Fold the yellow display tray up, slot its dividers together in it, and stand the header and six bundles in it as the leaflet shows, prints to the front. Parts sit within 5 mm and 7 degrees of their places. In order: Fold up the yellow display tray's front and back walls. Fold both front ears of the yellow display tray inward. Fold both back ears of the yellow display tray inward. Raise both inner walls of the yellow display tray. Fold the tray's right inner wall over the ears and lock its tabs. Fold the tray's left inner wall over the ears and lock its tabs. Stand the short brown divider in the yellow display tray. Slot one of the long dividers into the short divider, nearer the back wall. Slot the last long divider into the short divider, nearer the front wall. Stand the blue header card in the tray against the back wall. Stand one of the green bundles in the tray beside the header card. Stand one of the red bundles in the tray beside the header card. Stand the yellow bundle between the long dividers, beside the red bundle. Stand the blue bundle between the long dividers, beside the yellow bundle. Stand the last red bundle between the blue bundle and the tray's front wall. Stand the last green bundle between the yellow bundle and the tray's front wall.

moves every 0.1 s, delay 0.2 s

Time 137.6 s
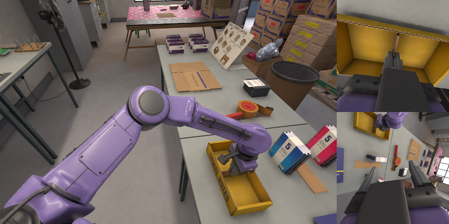C543 R624553299455571555455429555078e628560202 L563650325499600500516501401006e487562319 E526543

hold
hold
hold
hold
hold
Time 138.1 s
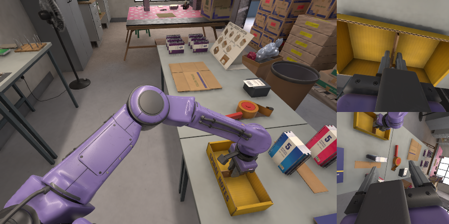C543 R624553299455571555455429555078e628560202 L563650325499600500516501401018e487562319 E526543

L500493500e497500502
L500481500
L497470501
L490464502
L477466504
L460471508e459474512
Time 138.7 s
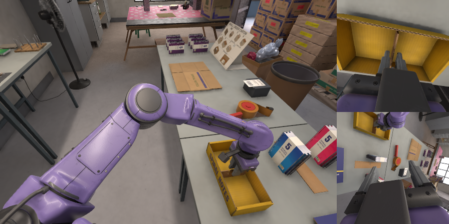C543 R624553299455571555455429555078e628560202 L563645325499600501516501401018e485560320 E526543

L447476511e448476515
L439478513e440478514
L437479513e438480510
L437479513e437483506
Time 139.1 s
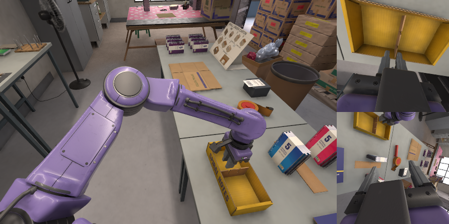C542 R624553299455571555455429555078e628560202 L552635327500600501516501401018e473551323 E526543

L437479512e437486502
L437479512e436489498
L436479512e436492494
L436479513e436496491
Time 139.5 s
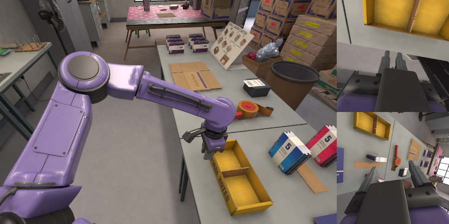C543 R624553299455571555455429555078e628560202 L532628331500600501516501401018e453545325 E526543

L437479513e436500488
L437479512499500501500e437504484
L439481512e441508482
L443482511e447511481
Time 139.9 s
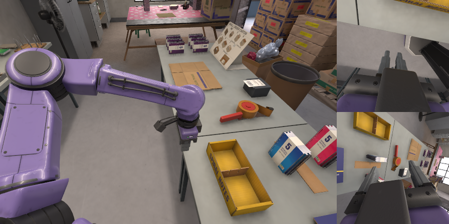C543 R624553299455571555455429555078e628560202 L511621335500600501516501401018e431543323 E526543

L456486509
L474492505
L489497502
hold
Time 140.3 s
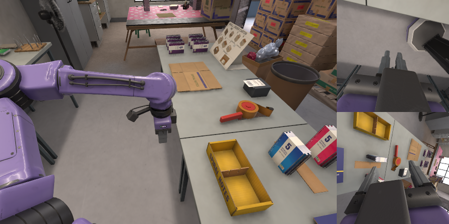C543 R624553299455571555455429555078e629560202 L493614339500600501516500401018e413547316 E526543

hold
hold
hold
hold
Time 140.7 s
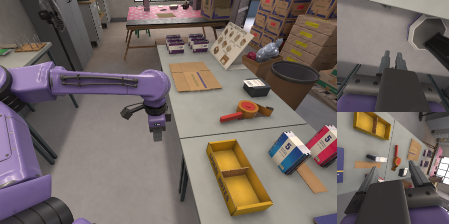C543 R623553299455571555455429555078e628560202 L490614339499600500516500401018e410547315 E526543

R500497500 L500498500
R500491500e500491500 L500491500e500492500
R500482500e500483500 L500482500e500483500
R499473500e500475501 L500472500e500474499
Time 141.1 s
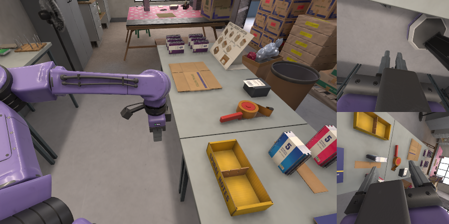C543 R624553299455571555455429555078e628560202 L490614339499600500516500401018e411547315 E526543

R499469499e500472502 L499469499e500472499
R500470500e500472501 L500470499e500472499
R500472500e500473500 L500473500e500473500
R500478500e500475498 L500478500e500475501
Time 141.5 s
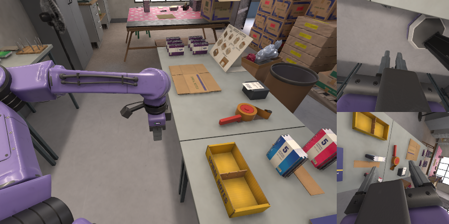C543 R623552299455571555455429555078e628559202 L490613340499600500516500401018e410545315 E526543

R500486500e501483497 L500486500e500482501
hold
hold
hold
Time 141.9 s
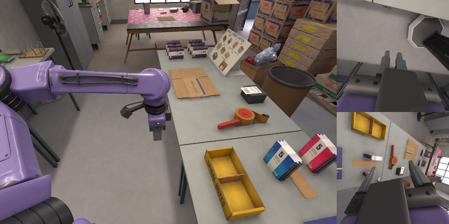C542 R623552299455571555455429555078e628560202 L490613339499600500516500401018e410547315 E526543

hold
R503516503493507503500
R507535505486514506500
R510554508479522508500
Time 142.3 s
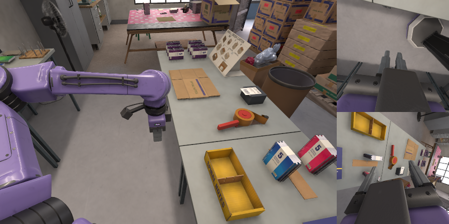C543 R624553299455571555456429555078e628560202 L490614339499600500516500401018e410547315 E526543

R513563510476526509500
R513567511475529509500
R513568511476531509500
R513568510476532507500
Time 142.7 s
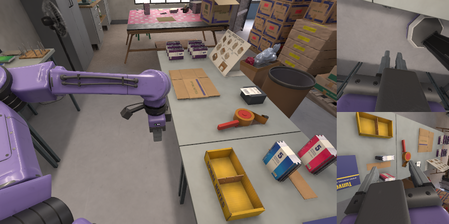C543 R627570302461579547478442578078e629562202 L490614339499600500516500401018e410547315 E526543

R513568510477533506500
R514568510478533505500e502506517
R514568511479534504500
R514568510479535503500
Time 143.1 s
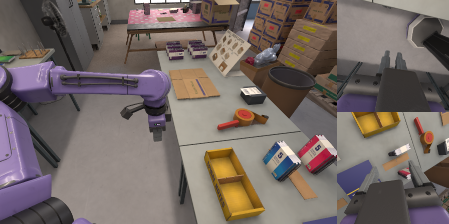C542 R631593306469588537514466593078e629563205 L490614339499600500516500401018e410547315 E526543

R513568510480536502500
R513567510481536500500
R514567511482536499500e497507532
R514567511484537498500
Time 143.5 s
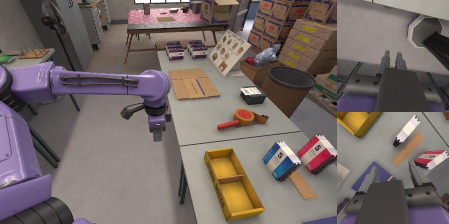C543 R636616309478594525552489585078e629565212 L490614339499600500516500401018e410547315 E526543

R514567511485537497500
R514567510486538495500
R514565510486537494500
R513561510488535493500
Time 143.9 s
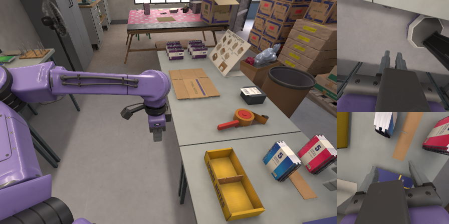C543 R640638313488598513582502557078e628567223 L490614339499600500516500401018e410547315 E526543

R511554509490531494500e485522540
R507536506494521495500
R504519503 L500500500
hold
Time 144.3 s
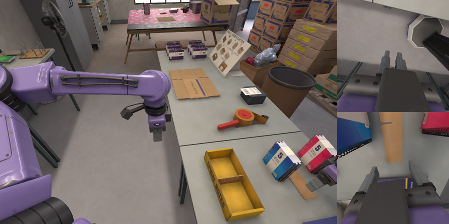C543 R644658316498600501598502521078e624572238 L490614339499600500516500401018e411547315 E526543

hold
hold
hold
R500513501500501500500
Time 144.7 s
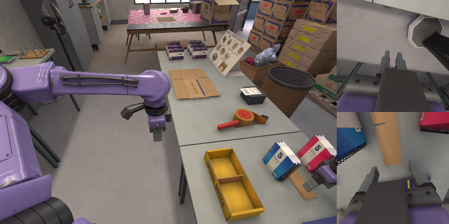C542 R645661316500600500599500515078e622575242 L490614340499600500516500401018e410547316 E526543

R500526500
R499536500
R499536500
R499530500
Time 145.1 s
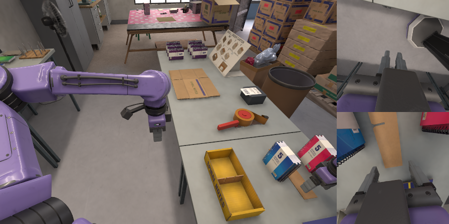C542 R645666316500600500599500514078e622577243 L490614340499600500516500401018e411547316 E526543

R500521499
R500512500
hold
hold
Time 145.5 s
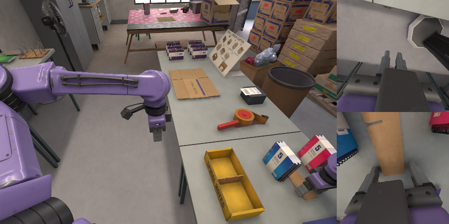C543 R645675316500600500599500514078e619582245 L490614339499600500516500401018e410547315 E526543

R500501500
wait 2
R500501500500500500496
R501502499
R501502499499500500496
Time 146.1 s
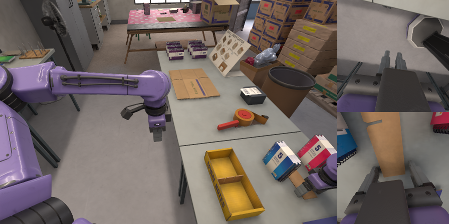C542 R645676316500600500599500514078e619583246 L490614340499600500516500401018e411547316 E526543

hold
R501502499500500500496
hold
R500502500500500500496
